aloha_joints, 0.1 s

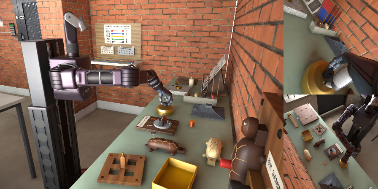R joints 93 -2 -103 81 -123 67 -101, 533 162 60, 0 0 -100, 97 26 0, 22, tips 13 22 104, 20 56 105, 6 57 105, -9 35 47, -18 35 43. Torso joints 593. Base. Camera 572 -950 506, -15 93 -33, 99 17 1
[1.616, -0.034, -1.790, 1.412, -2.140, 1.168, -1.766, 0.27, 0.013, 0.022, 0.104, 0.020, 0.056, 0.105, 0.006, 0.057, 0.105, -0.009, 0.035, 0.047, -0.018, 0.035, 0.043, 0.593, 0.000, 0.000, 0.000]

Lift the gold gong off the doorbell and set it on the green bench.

[1.613, -0.034, -1.794, 1.410, -2.141, 1.164, -1.766, 0.10, 0.013, 0.021, 0.104, 0.020, 0.055, 0.105, 0.006, 0.056, 0.105, -0.009, 0.035, 0.047, -0.018, 0.035, 0.043, 0.593, 0.000, 0.000, 0.000]
